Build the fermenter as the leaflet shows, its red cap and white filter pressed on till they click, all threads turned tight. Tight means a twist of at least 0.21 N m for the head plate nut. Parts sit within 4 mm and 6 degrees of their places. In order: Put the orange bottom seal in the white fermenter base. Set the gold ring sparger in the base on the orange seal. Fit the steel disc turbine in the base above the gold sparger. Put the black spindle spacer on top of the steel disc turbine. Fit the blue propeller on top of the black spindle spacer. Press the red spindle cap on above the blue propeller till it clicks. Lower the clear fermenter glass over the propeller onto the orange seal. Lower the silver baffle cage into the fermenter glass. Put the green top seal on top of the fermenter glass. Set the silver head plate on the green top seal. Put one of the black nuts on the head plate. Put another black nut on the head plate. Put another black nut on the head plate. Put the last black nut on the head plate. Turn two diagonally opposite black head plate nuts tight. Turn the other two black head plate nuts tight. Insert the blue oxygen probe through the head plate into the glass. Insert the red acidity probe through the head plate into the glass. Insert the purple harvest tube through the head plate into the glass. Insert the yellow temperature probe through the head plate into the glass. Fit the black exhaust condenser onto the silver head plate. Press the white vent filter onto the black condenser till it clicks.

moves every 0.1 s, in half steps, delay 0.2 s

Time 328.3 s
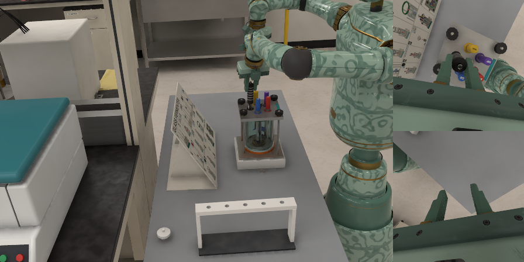C530 R562666689500600500413500549044e621619730 L546673615494594534599500517023e569614527

L500498500
hold
L500500500
L501512499
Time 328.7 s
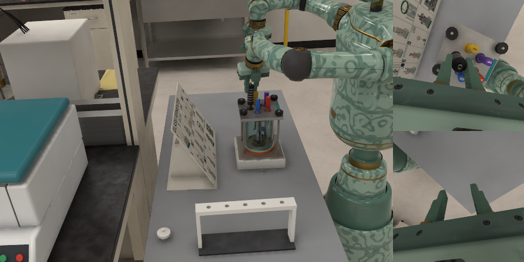C530 R563666689500600500413500549044e621619730 L546673615494594534599500517023e569615527

L501524499
L503524500
L503520500
L501510499
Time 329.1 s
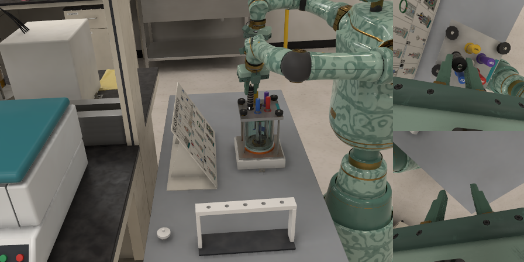C530 R563666689500600500413500549044e621619730 L546677615495594534598499517023e569617527

L501502499
hold
hold
L501504499500500500513
hold
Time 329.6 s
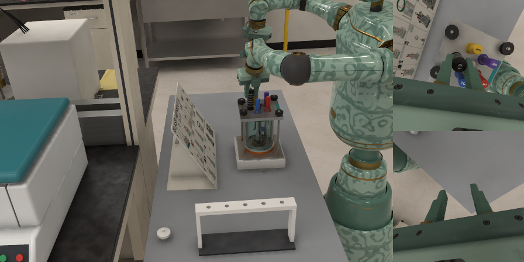C530 R563666689500600500413500549044e621619730 L546678615494594535599500517023e569618527

hold
hold
L500486500
L500468500
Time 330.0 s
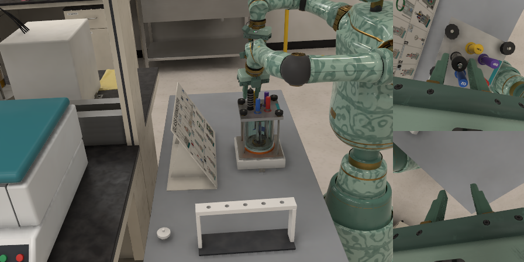C530 R562666689500600500413500549044e621619730 L546679615494594535599500517036e569618527

L500448500
L500430500
L500430500
L501444499
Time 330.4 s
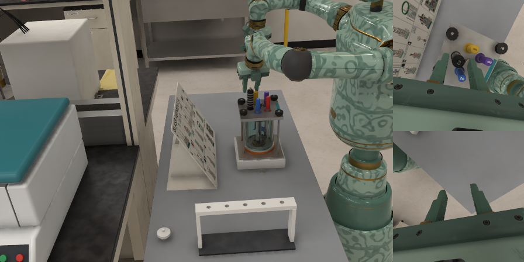C530 R563666689500600500413500549044e621619730 L546668615494594535598500517036e570612527

L503466500
L500486500
hold
hold
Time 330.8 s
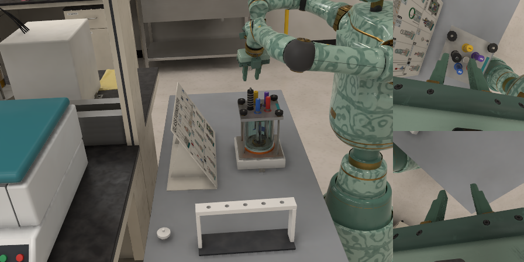C530 R563666689500600500413500549044e621619730 L546660615494594535599500517036e571608527

hold
B500501497
B500505489
B499511478
B498517467
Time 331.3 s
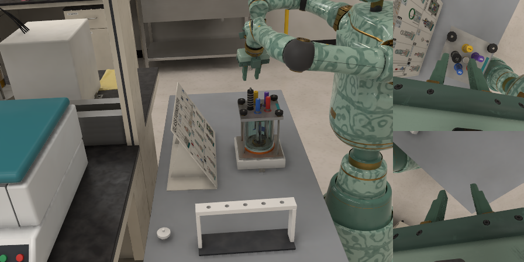C530 R565667690500600500414500551044e623619730 L546660617495594535599500515036e570608527

B498522457
B499527447
B499531439
B499534432
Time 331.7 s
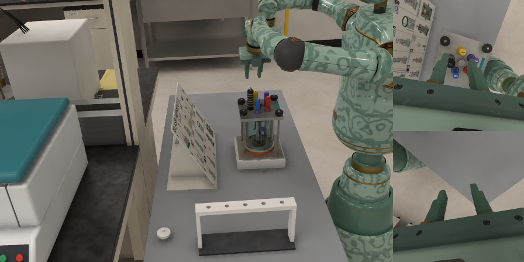C530 R580666692500600500423500563044e641619724 L551660622500594535600500500036e562608530

B498536429
L501498499 B498537426
B499538425
B499537426
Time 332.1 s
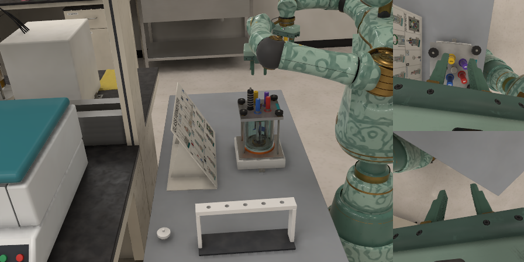C530 R603666690500600500439500579044e669619709 L559660629508594534598500478036e549608537

B499537427
B499535431
B498531439
B498527445
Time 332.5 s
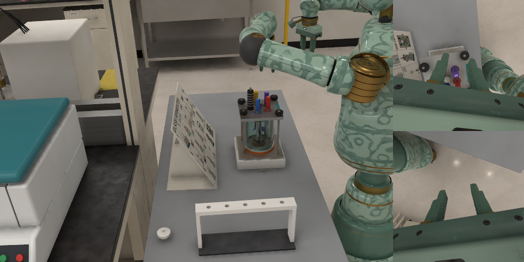C530 R622666685500600500455500589044e693619688 L567660634514594532591500460036e538608546

B499522455
B499517465
B499512476
B499507488
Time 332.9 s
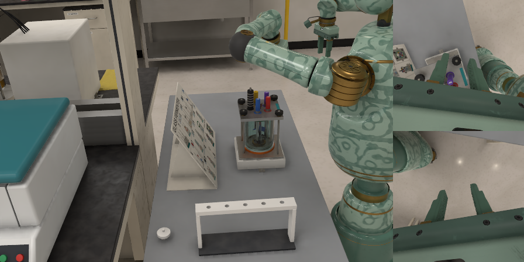C530 R636666679500600500469500595044e707619671 L574660636519594529585500447036e533608554

hold
hold
hold
hold
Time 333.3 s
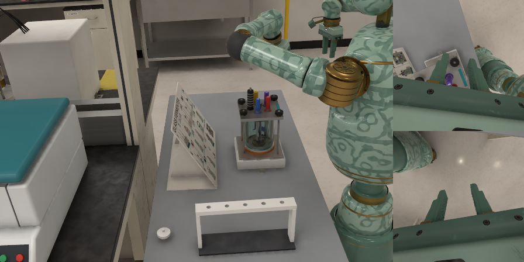C530 R638666678500600500471500596044e708619668 L575660636520594529583500445036e532608555

hold
L489492483500498500528
L473486465499494501500
L452486440499488501500
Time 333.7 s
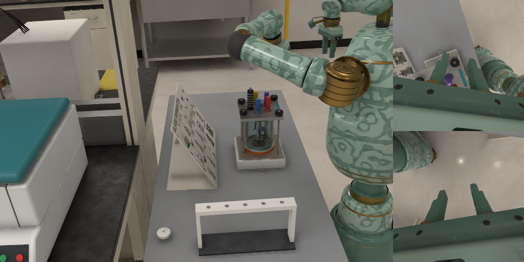C530 R638666678500600500471500596044e708619668 L574660635519594529584500445038e531607554

L437492422499484501500
L428498409496482501500
L425502406496482501500
L425508406496482501500
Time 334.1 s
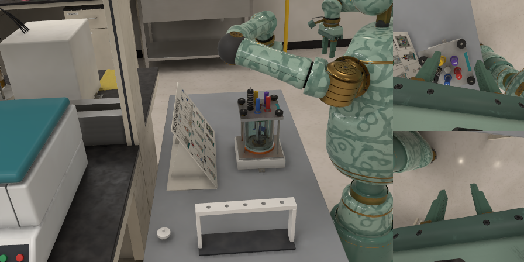C530 R637666678500600500471500596044e708619668 L559658617514594530590500457064e523605537

L425514406494482503500
L425524406494482503500
L425532406494482500500
L428540406494482500500
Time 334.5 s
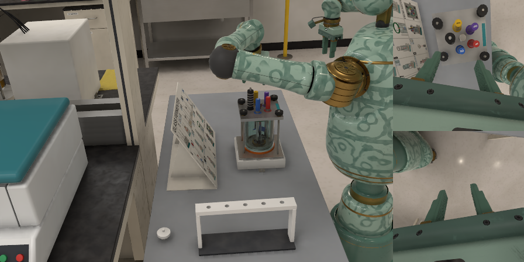C530 R638666678500600500471500596044e708619668 L544661599510595530595500468064e517608513

L429546410494484503500
L433552414494484503500e508528413
L435556416496484501500e517526416
L435560416496484501500
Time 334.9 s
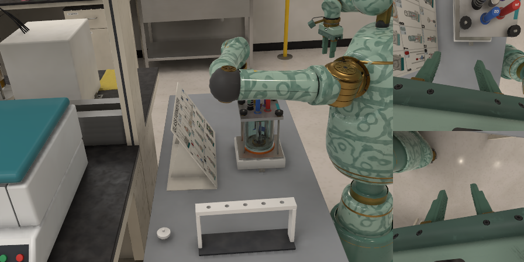C530 R638666678500600500471500596044e708619668 L527673577505596527598500482064e518615492

L433564414496484501500
L436562417496484501500
L436562417496484501500
L436562417496484501500
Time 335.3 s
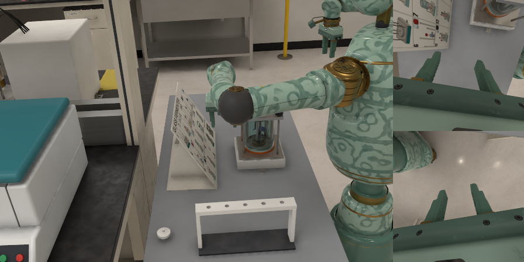C530 R638666678500600500471500596044e708619668 L512687558502597525600500494064e523622475

L436560417496484501500
L436562417496484501500
L435562419497484500500
L436560420497484500500
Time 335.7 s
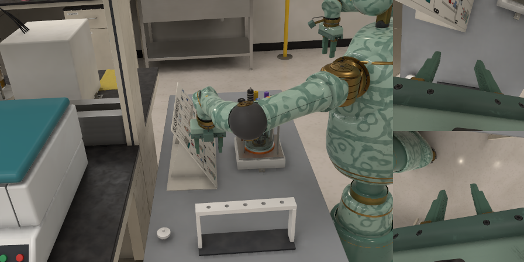C530 R638666678500600500471500596044e708619668 L499699542499597523600500505064e529626466

L438560419496484501500
L438560419496484501500
L438562419497484500500
L438562419497484500500
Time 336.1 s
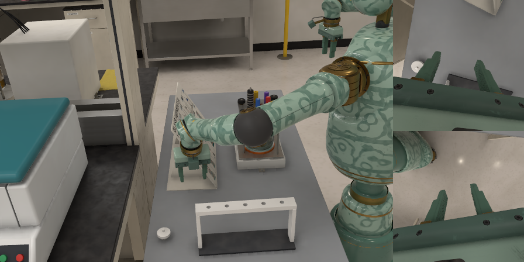C530 R638666678500600500471500596044e708619668 L483715522497598520598500519064e530628464

L437562422496484501500e482512528
L443560427497484500500
L447554435497486500500
L462546453497490500500
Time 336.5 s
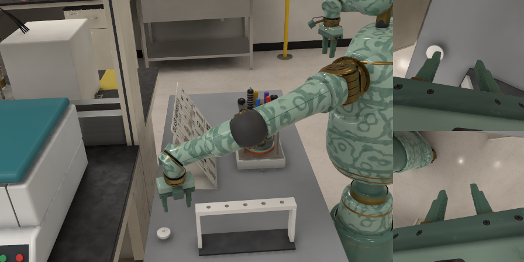C530 R638666678500600500471500596044e708619668 L471727507495598518596500529064e527632469

L475532474499494501500
L490516490
L499504499
L500500500
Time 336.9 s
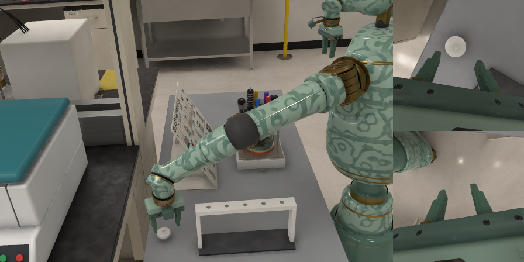C530 R637666678500600500471500596044e708619668 L465735499494598517594500534064e525637475

hold
L498502504
L491510511
L484520518499500499500
L484532518
